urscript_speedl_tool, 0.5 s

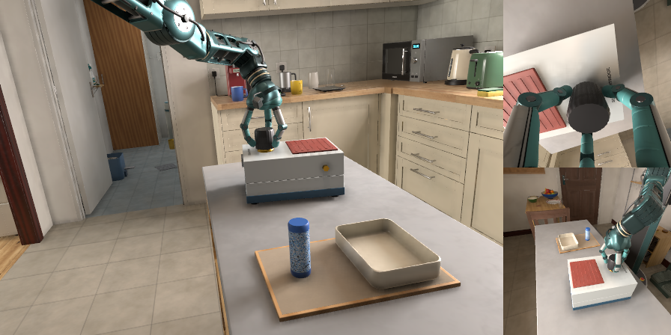R 20 223 976, -5 100 5, -73 -7 68, 53, tips 0 -35 153, 30 17 153, -30 17 153. Base. Camera 1178, -2 29 96, 100 8 0

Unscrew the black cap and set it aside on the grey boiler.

speedl(in_tool([0.000, 0.000, -0.001, 0.00, 0.01, -0.10]), a=5)
rq_move(197)
set_thumb([0.000, 0.067, -0.032])
set_index([-0.077, -0.044, -0.052])
set_middle([0.078, -0.045, -0.052])
set_base([0.000, 0.000, 0.000])
